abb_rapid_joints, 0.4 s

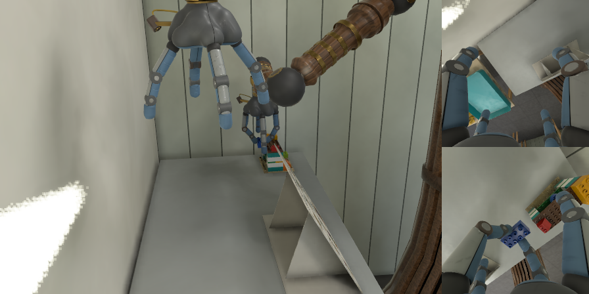R joints -16 62 108 118 123 90 -91, 386 -574 169, 0 0 -100, -96 27 0, 25, tips 0 -22 178, 117 0 177, 0 22 178, -116 0 177. L joints 32 98 -83 82 97 -98 141, 773 153 551, 0 0 -100, 0 -100 0, 195, tips 0 110 179, 110 0 179, 0 -110 179, -110 0 179. Torso joints 485. Camera 964 912 769, -25 -90 -37, -96 28 -5
T_ROB_R: MoveAbsJ [-16.4,61.6,107.6,118.3,123.4,89.8,-90.7], vmax, fine, tool0;
T_ROB_R: g_MoveTo 25.1;
T_ROB_R: Set_thumb [0.0,-22.3,178.3];
T_ROB_R: Set_index [116.6,0.0,177.0];
T_ROB_R: Set_middle [0.3,22.4,178.2];
T_ROB_R: Set_ring [-116.0,-0.2,176.6];
T_ROB_L: MoveAbsJ [32.3,98.3,-82.7,81.9,97.1,-98.2,140.7], vmax, fine, tool0;
T_ROB_L: g_MoveTo 195.4;
T_ROB_L: Set_thumb [0.0,109.7,178.8];
T_ROB_L: Set_index [109.8,0.0,178.8];
T_ROB_L: Set_middle [0.0,-109.7,178.9];
T_ROB_L: Set_ring [-109.8,0.0,178.8];
Set_torso [485.3];

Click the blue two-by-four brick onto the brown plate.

T_ROB_R: MoveAbsJ [-2.3,56.9,102.6,114.4,125.1,93.7,-101.1], vmax, fine, tool0;
T_ROB_R: g_MoveTo 10.7;
T_ROB_R: Set_thumb [0.0,-2.6,166.9];
T_ROB_R: Set_index [117.1,0.0,176.8];
T_ROB_R: Set_middle [0.4,-6.6,160.1];
T_ROB_R: Set_ring [-116.4,-0.2,176.5];
T_ROB_L: MoveAbsJ [32.2,98.2,-82.7,81.8,97.1,-98.2,140.7], vmax, fine, tool0;
